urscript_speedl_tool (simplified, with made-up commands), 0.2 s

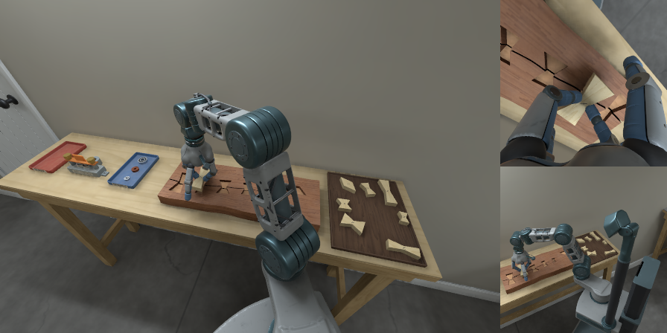R -180 553 552, -4 100 3, -96 -5 29, 14, tips 0 -16 156, 98 0 156, 0 17 157, -97 0 155. Base. Camera 648, 0 67 74, 100 0 0

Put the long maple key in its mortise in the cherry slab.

speedl(in_tool([0.011, 0.107, 0.006, 0.00, 0.00, 0.00]), a=5)
rq_move(255)
set_thumb([0.000, 0.000, 0.000])
set_index([0.000, 0.000, 0.000])
set_middle([0.000, 0.000, 0.000])
set_ring([0.000, 0.000, 0.000])
set_base([0.000, 0.000, 0.00])
